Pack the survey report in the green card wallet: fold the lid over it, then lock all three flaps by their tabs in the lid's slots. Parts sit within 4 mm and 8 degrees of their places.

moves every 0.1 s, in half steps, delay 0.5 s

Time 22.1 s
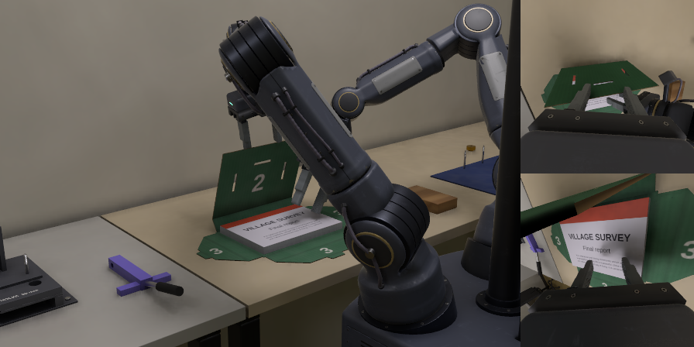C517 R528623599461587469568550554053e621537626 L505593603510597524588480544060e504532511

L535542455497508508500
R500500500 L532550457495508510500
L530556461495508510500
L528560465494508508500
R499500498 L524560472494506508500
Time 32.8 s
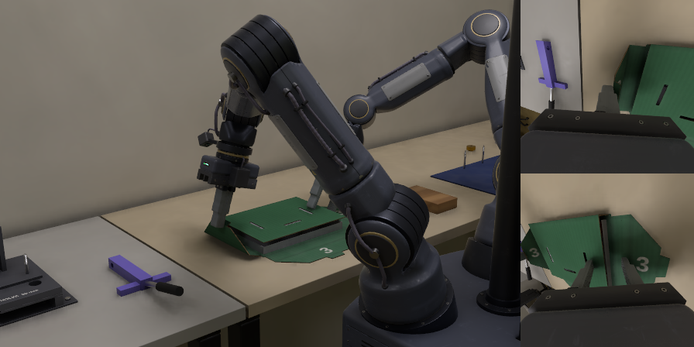C517 R534631610461587470569549553052e624541631 L482621569475595480574533559000e503532510

L524508519516500481500
hold
hold
hold
L505506503503500497500
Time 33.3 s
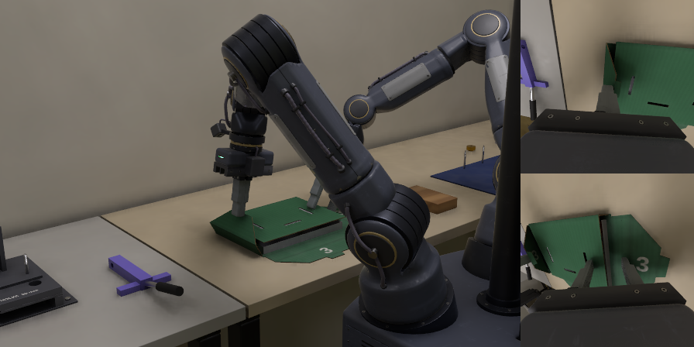C517 R534631610461587470569549553052e624541631 L492620577491599493578511561000e503532509

L511510507505500493500
L513514510506500492500
L512514508505498493500
hold
L503502500502500499500
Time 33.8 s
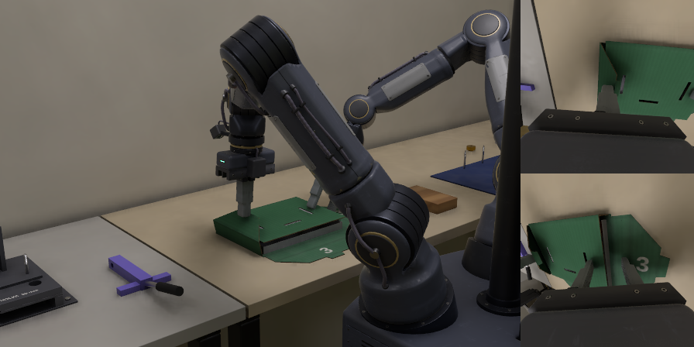C517 R534631610461587470569549553052e624541631 L494621578495600497579506562000e503532508

hold
hold
hold
hold
L502502499
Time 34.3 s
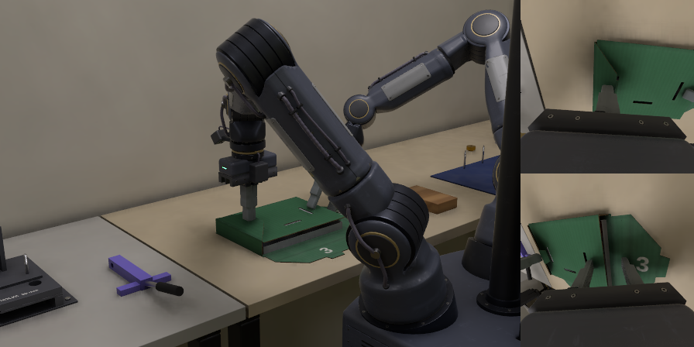C517 R534631610461587470569549553052e624541631 L496623580500600500578500562000e502533509

hold
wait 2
L502504499498500501500
L503508500495500504500
L504512502494500508500
L504510502493500511500
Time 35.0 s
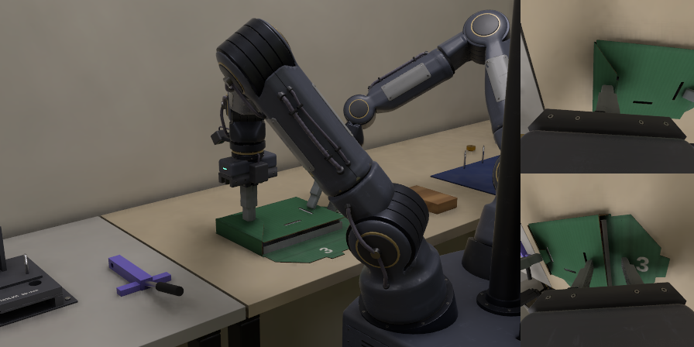C517 R534631610461587470569549553052e624541631 L496624580500600500579500562000e502533508

L504508502492500512500
L503508500492500509500
L503506500494500505500
hold
hold
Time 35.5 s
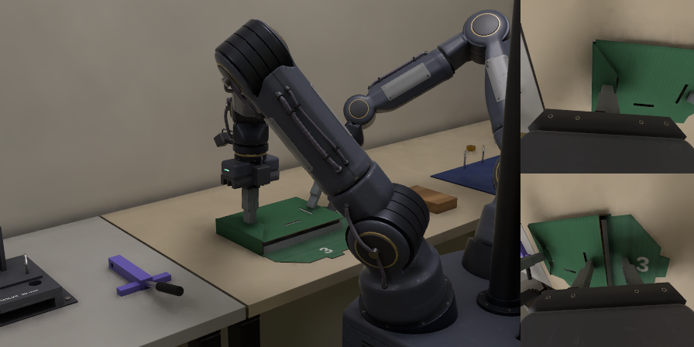C517 R534631610461587470569549553052e624541631 L497626580495600497578506562000e501534512

R502492499498500501460 L500486497
R506474500500498500460 L500472497502500499500
R520474512509496492460 L495474494508500491500e505496469
R538488526517494480500 L490488488516500481500e498500457
R545500535522494473460 L481498484520500478500
